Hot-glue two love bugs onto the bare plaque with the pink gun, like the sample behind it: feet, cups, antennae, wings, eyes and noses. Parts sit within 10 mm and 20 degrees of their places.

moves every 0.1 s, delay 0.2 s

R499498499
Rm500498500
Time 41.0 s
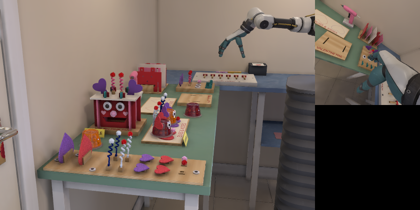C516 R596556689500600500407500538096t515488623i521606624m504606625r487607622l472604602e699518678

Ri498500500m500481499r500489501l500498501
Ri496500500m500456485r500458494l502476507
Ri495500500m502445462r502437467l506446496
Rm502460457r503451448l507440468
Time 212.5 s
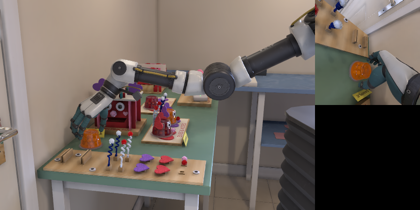C516 R445600514475594523434500425076t515502625i521592625m504593625r487593622l473591609e548552503

R502501499
hold
hold
hold
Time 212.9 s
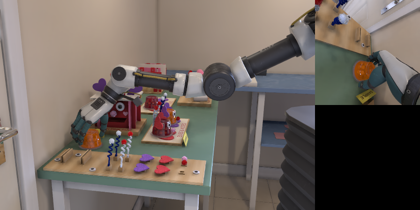C516 R445603514475594523434500425076t515502625i521592625m504593625r487593622l473591609e548552503

Rt500504500i500496500m500495500r500495500l499495501
Rl499495501
Ri500496500m500495500r500495500l499497500
Rt500503500i500495500m500495500r500495500l499502499
Rt500503500m500495500r500495500l499503498
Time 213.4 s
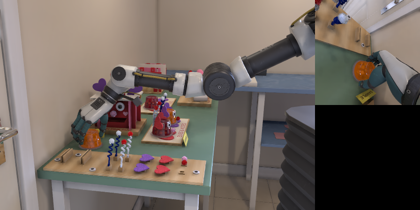C516 R445603514475594523434500425069t515505625i521589625m504588625r487588622l473583611e548552503

Rt500503500i500495500m500495500r500495500l499507498
Rt500504500i500495500m500495500r500495500l499508498
Ri501500500m500495500r500495500
Rt500499500i500501500m500495500r500495500
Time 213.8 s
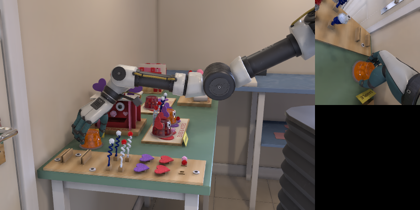C516 R445603514475594523434500425060t515508625i521584625m504582625r487581622l473586610e548552503

Rt500503500i500498500m500499500r500497500
Rt500511499i500494499m500498499
Rt500519499i500491500m500497499
R502495499m500496499
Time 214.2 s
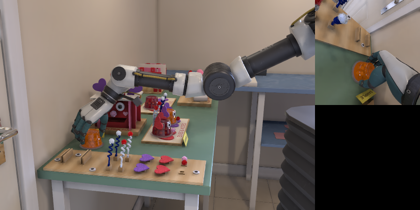C516 R445603514475594523434500425059t515507625i521583625m504580626r487577622l472590609e548552503

R502489499t501518498i500489499m500493499r500498500
R502484499i499488499
R501482499
R501486499
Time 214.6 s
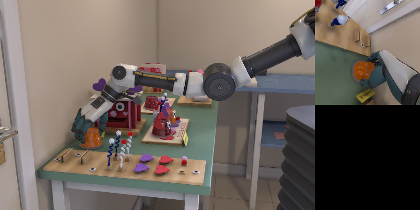C516 R445601514475594523434500425056t515510625i521583626m504581625r487576622l472590609e548553503

R501491499
hold
hold
R505487491500498503500
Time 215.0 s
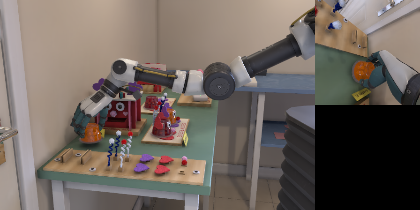C516 R445597514475594523434500425056t515510624i521583625m503580626r487575622l472590609e548552503

R509476483501495506500
R516464476502493509500
R522459474503493511500
R529453476503493512500
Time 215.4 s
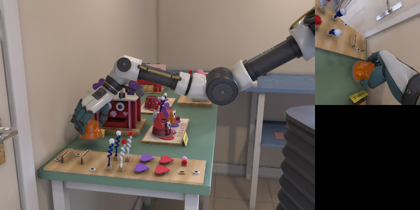C516 R446592511469592522437498422056t515510624i521583625m503580626r487575622l472590609e550556504

R533450479503493513500
R535446484504494513500
R535446488504495513500
R535444491504495513500
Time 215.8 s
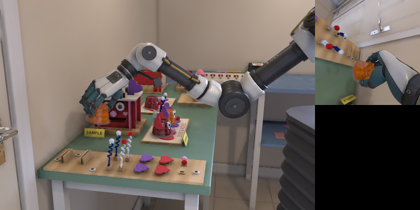C516 R458572501451584522446491416056t516510624i521583625m503580626r487575622l472590609e562569507

R534445493503494513500
R534448490502493513500
R533455486501492512500
R528468483499492509500
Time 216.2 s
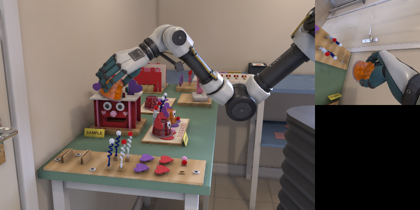C516 R468554499437574522453486413056t516510624i521583625m503580626r487575622l472590609e567571511

R521480484498494505500
R512491488498496502500t499517498m501493499
hold
hold
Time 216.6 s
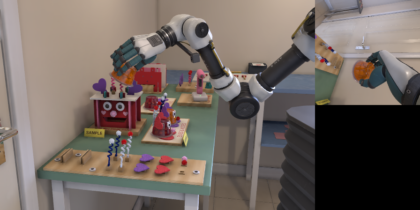C516 R478543493428567515463481409056t516510624i521583625m503580626r487575622l472590609e571572518

hold
hold
B500499500
B499496498
B498490494
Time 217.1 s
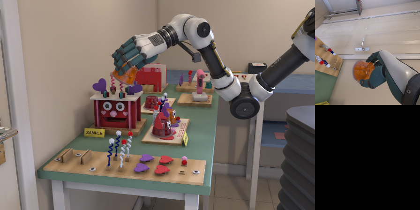C516 R478543492427567514464480409057t515510624i521583626m504580626r487575622l472590609e572572519

B497483490
B495477487
B494472484
B493467480
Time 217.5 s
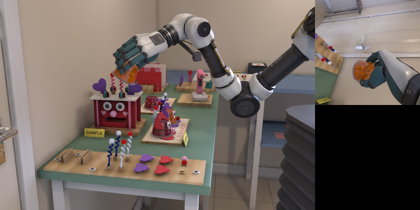C516 R479543497428567515463480409057t515510624i521583626m504580626r487575622l472590609e573572524

B492462477
B491458475
Rt501518498 B490455474
B489451472
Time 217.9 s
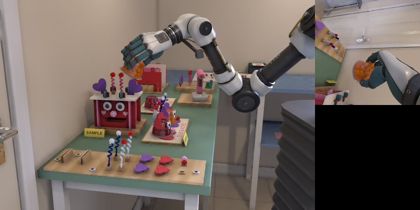C516 R483543519429567519458480412057t515510624i521583626m504580626r487575622l472590609e578572540

B489450471
B489449470
B489449470
B489450471
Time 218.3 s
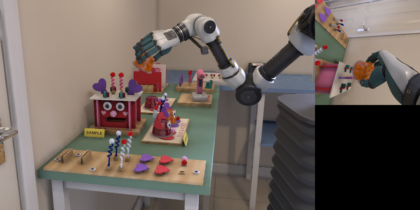C516 R491543550430567525451480415057t515510624i521583626m504580626r487575622l472590609e588572563

B489451471
B489452472
B490455474
B491459476
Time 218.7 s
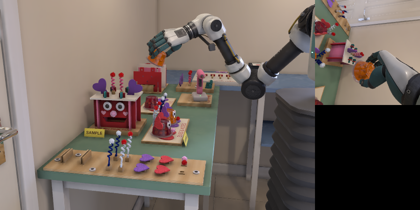C516 R502543583433567530444480420057t515510624i521583626m504580626r487575622l472590609e599572587

B492464478
B493468481
B494473484
B496479488
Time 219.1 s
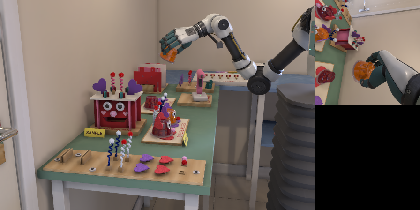C516 R514543609435567535439480424057t515510624i521583626m504580626r487575622l472590609e611572605

B497485491
B498491495
hold
hold
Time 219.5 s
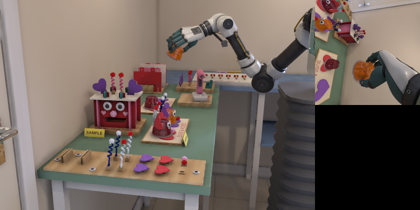C516 R521543623436567537436480426057t515510624i521583626m504580626r487575622l472590609e617572615

hold
hold
hold
hold
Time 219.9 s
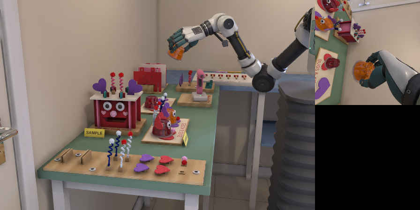C516 R522543623436567538435480426057t515510624i521583626m504580626r487575622l472590609e618572616

hold
hold
hold
R507507488499496499500
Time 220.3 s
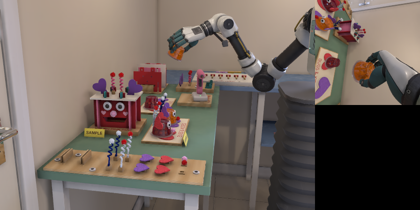C516 R522543624436567538435480426057t515510624i521583626m504580626r487575622l472590609e619572617

R515518477498491498500
R524534469497487494500
R528543467496485490500
R531552472494485485500
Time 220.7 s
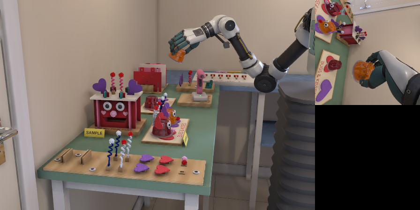C516 R524546620435569534439480423057t515510624i521583626m504580626r487575622l472590609e622573617

R533556480493486482500
R536557494493490480500
R537557505495493479500
R536556513500496481500t502518498m500493498
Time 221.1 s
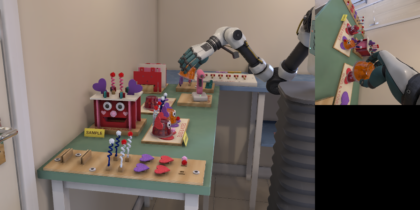C516 R535566609443580517451484414057t515510624i521583626m504580626r487575622l472590609e636575621

R532555515504497484500
R524549511505497489500
R515541507504498493500
R507529502
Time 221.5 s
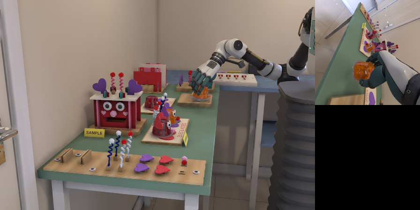C516 R550588613463592513454494411056t516510624i521583626m504580625r487575622l472590609e649572627

R502519500501500498500
R500508499
Rt499518498
R500499499
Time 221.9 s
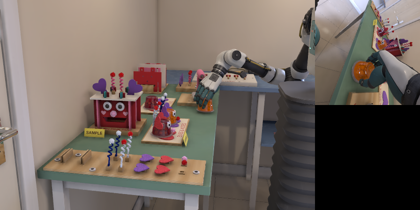C516 R554602615469594515456500410056t516510624i521583626m503580625r487575622l472590609e652576622

hold
hold
hold
hold
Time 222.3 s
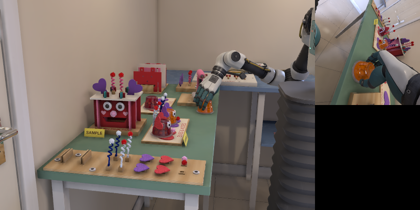C516 R554603615470594515456500410056t515510624i521583626m503580625r487575622l472590609e652576622

R499498499
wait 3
Rt500513499i500492499m501495499
Rt500504500i500497500m500498500
Rt500499500i500501500m500501500r500501500l500501500
Rt500497500i500503500m500503500r500504500l500503499
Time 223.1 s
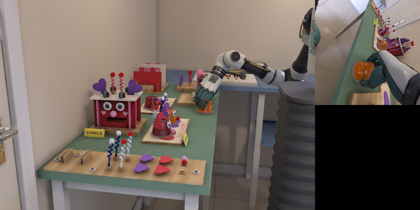C516 R553603615470594515456500410057t515510624i521583625m504580625r487575622l472590609e652577622

Rt500496500i500505500m500505500r500506500l500505498
R500499499t500490500i500511500m500512500r500517500l500508497
Rt500493500i500508500r500515500l500504498
Ri500504500l500501500
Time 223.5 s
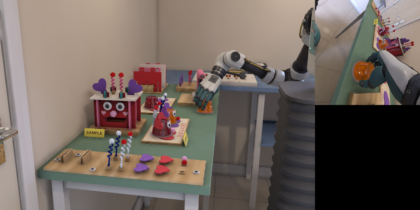C516 R553602615470594515456500410063t515507624i521586625m504583625r487579622l472592608e652577622

R500497499
R500490499
R500480499t500501500
R500471499
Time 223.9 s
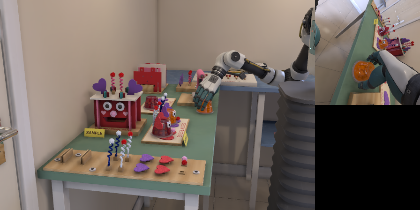C516 R553602615470594515456500410079t515500625i521594626m503593625r487593622l472596607e652576623

R500467499
R500471499
R500478499
R500488499
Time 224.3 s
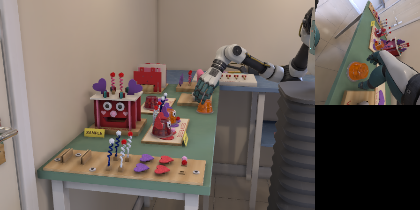C516 R553594615470594515456500410078t515500624i521594626m503593625r487593622l472595607e651572627

hold
hold
hold
R497490498492502498500
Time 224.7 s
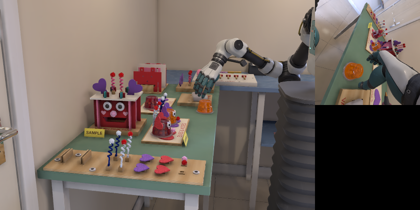C516 R553588615470594515456500410078t515500624i521594626m503593625r487593622l472595607e650569630

R493480498483505495500
R490466501474509492500
R488457503468513490500
R488449507465515488500
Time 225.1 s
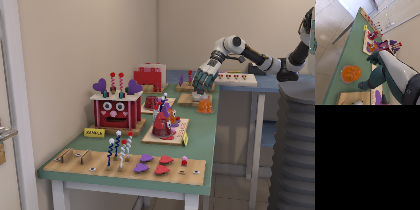C516 R552584614474596504452490413078t515500624i521594626m503593625r487593622l472595607e649566633

R489446511465515488500
R491445518465516488500
R494446525465517488500
R498451534465519487500
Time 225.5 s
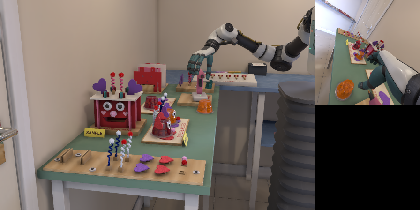C516 R548565616486592464434464434078t515500625i521594626m504594625r487593622l472595607e645554643

R503457540467520487500
R506466547469522486500
R507474552470523486500
R506489558471524487500
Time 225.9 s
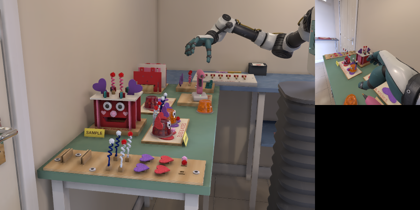C516 R548545631485568428412457478078t515500625i521594626m504594625r487593622l472595607e651536651

R506504562472523489500
R506524559474520491500
R507540552476516492500
R508556538478512493500
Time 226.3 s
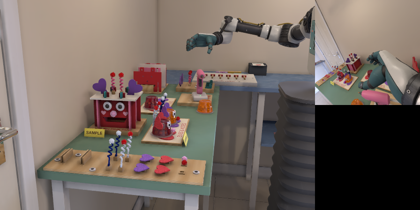C516 R549543651472544415406469515078t515500625i521594626m504594625r487593622l472595607e656528653

R509564525479509494500
R509566509481505495500
R508562499483503495500
R506550493487501496500
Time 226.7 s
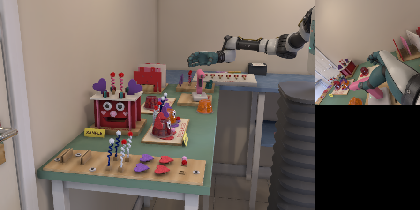C516 R552564666461521410408485537078t515500625i521594626m504594625r487593622l472595607e652540650

R504534492490501497500
R502516494
hold
hold
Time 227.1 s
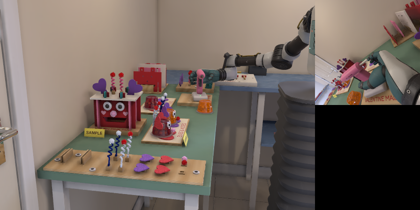C516 R553582664460507409408496540078t515500625i521594626m504594625r487593622l472595607e646552644

hold
hold
hold
R501497499
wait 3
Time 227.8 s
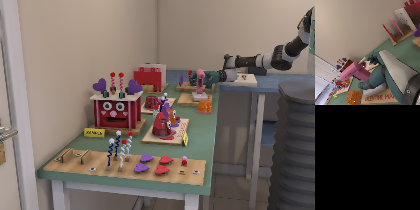C516 R554582664460508409408496540078t515500625i521594626m504594625r487593622l472595607e646553643

Rt500494500i500506500m500506500r500506500l500504498
Rt500487499i500511499m500513500r500509500l500509495
Rr500509500
Ri500505499r500507500
Rr500505500
hold
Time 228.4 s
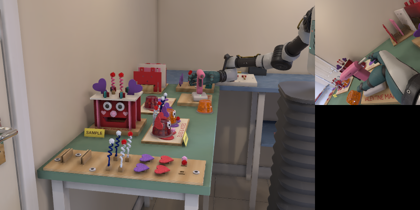C516 R554582664460508409408496540096t515489623i521604625m503605626r487602622l472603603e646553643

hold
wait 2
R496501486500499500500t500509501i500495501m501494500r500494500l500496503
R491503473i500488501m501488500r500488500l500492505
R487505463499499500500t500508501i500489500m500488500r500489500
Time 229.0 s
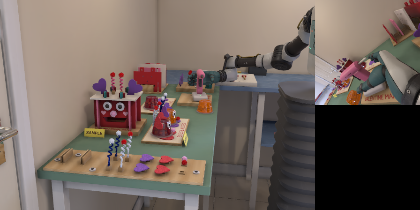C516 R554582664460508409408496540096t515488623i521605625m503606625r487607622l472604602e646553643

R487503462t500506500i500497499m500495500r500496500l501493503
R487502465500499499500i500499499m500497500r500497500
R489501469t500509501i500498501m500498500
R491500477t500502500i499500500m500500499l499502499
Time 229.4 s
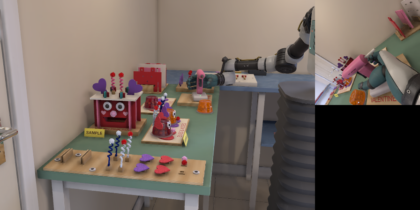C516 R549584651461507408408497539080t515499624i521594625m504594625r487596622l473593608e650556642

R494500485t500499500i500500499m500499500
R497499492i500500499l499502499
Rl499504499
Rl500503499
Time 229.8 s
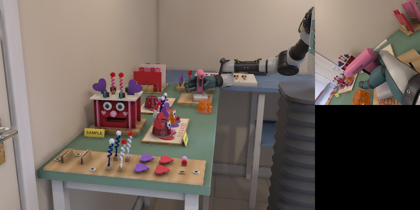C516 R546585644462507408408497538075t515502625i521592625m504593625r487593622l473590609e652558640

Rl499505498
Rl500502499
hold
hold
R500499499l499503499
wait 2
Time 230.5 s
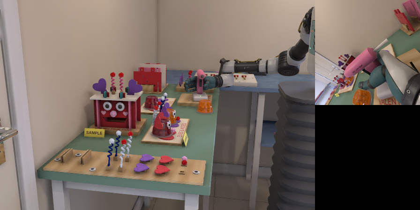C516 R546585643462507408408497538076t515501625i521592625m504592625r487593622l473591608e652559640

hold
Rt501505500i500492501m500493500r500493500l499497501
Ri501484501m500486501r500483500l496493503
Ri503492503m498492504r497488502l497483504
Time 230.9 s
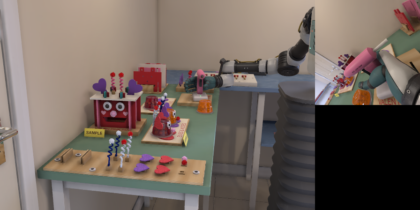C516 R546585643462507408408497538075t515501625i521592625m504592625r487593622l472594607e652559640

Rt500502500i502492502m499492503r499483498l498483503
Ri500492501m499490501r500483497l500483502
Ri499488500m500487499r501483496l502484500
Ri499488500m501487499r502484494l503484499
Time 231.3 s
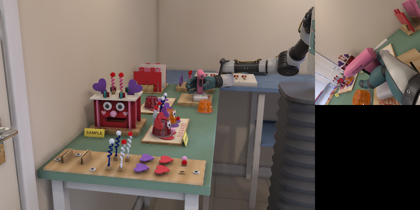C516 R546585643462507408408497538058t516506624i523579628m503579629r486573622l469576612e652559640

Ri499488499m501487498r502485493l504485498
Ri499487498m501487498r502486492l505486496
Ri499489498m500490498r502487491l507487495
Rr502487490l507488494
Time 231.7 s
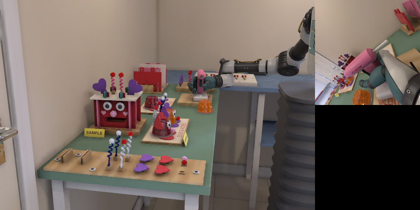C516 R546585643462507408408497538041t516507625i522563627m504562627r488552614l472556611e652559640

Ri500497499m500498499r502488489l506488493
Rr501490489l505488492
Rt502513500i500496498m501493495r501496493l501500498
Ri500494497m501488492r501492488l502499497
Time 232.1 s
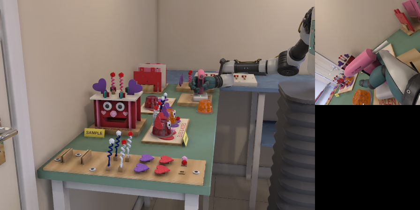C516 R546585643462507408408497538032t516507625i521554625m504554625r491534599l480537602e652559640

Rt502518499i500494497m501489492r501492487l502499497
Rt501513499i499495497m501492493r501493487
Rt500505500i499496497m500495494r500497490
Rt498497502i500496497m500497495r500498491
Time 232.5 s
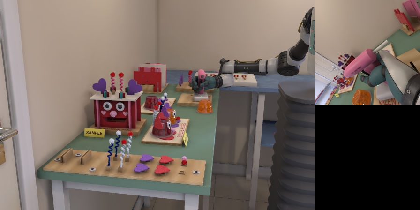C516 R546585643462507408408497538005t518524624i521547622m505542616r492526585l480536598e652559640

Rt497492501i500496497m500498495r500497489
Rt497488501i500497497m500498495r501497488
Rt496483500i499497497m500499495r501498489
R501498499500500500500t497484499i500497497m500499495r501500491
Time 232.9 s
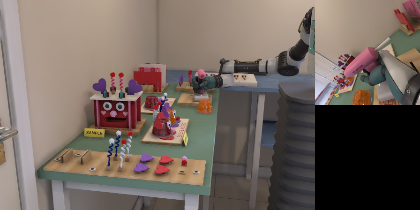C516 R546585643462507408408497538006t516519626i520542618m505538610r492524577l481535598e652559640

hold
Rt503516498i500498496
Rt504523498i499498496m500500499
Ri499498496
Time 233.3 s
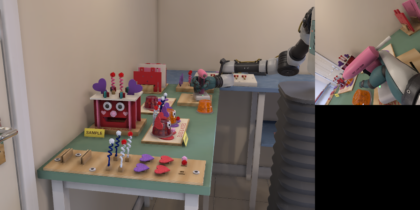C516 R546585643462507408408497538020t513503625i520539615m505537604r492523574l481535598e652559640

R500493499t500503499i500497495
R500481499t498494501l501499499
R498473500502501500500t498492501i500498495
R495474501505502501500
